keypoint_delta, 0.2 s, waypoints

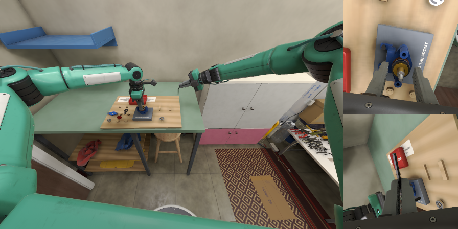R 59 357 620, -81 50 30, 47 87 -16, 4. L -181 442 529, 0 100 0, 1 0 -100, 39. Camera 535, 0 70 72, 100 0 0

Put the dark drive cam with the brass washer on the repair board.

R500500500502503499498495500 L499504500501500500501499500
